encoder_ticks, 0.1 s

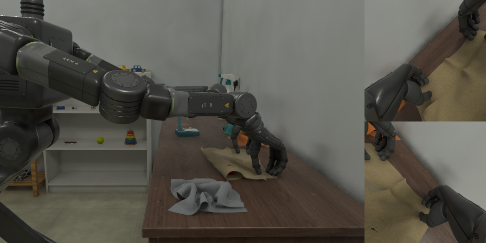R joints 70 16 -63 42 58 -50 5, 707 -162 816, -1 0 -100, 96 30 -1, 20, tips 15 30 124, 21 65 125, 4 65 125, -12 65 121, -27 67 109. L joints 65 -1 -44 41 24 -58 22, 697 45 815, 0 0 -100, -99 15 0, 22, tips 15 -29 124, 21 -65 125, 4 -66 125, -13 -65 122, -28 -67 109. Torso joints 276. Base. Camera 429 -964 1108, 5 98 -18, 100 -4 1
2849,2234,1335,2523,2703,1478,2105,20,15,30,124,21,65,125,4,65,125,-12,65,121,-27,67,109,2782,2040,1552,2510,2324,1388,2296,22,15,-29,124,21,-65,125,4,-66,125,-13,-65,122,-28,-67,109,276,0,0,2048

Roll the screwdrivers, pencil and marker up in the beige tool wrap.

2851,2246,1336,2550,2699,1466,2114,46,15,15,124,21,78,125,4,79,125,-12,75,121,-27,77,109,2784,2045,1551,2529,2318,1364,2306,47,15,-19,124,21,-83,125,5,-81,125,-13,-74,122,-28,-77,109,276,0,0,2048
